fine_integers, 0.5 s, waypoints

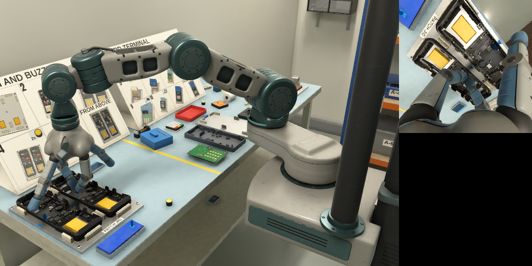R 519 368 58, 0 0 -100, 100 -1 0, 0, tips 0 -8 157, 118 0 144, 0 8 158, -113 0 147. Base. Camera -164 855 586, 50 -75 -44, -83 -55 0
51936,36757,5806,-22308,-22087,13,0,0,-793,15718,11767,0,14379,0,807,15773,-11268,0,14713,0,0,0

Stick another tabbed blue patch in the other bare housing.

52374,36575,5385,-22310,-22084,36,0,0,-444,15558,11842,0,14356,0,251,15502,-11244,0,14730,16,0,4
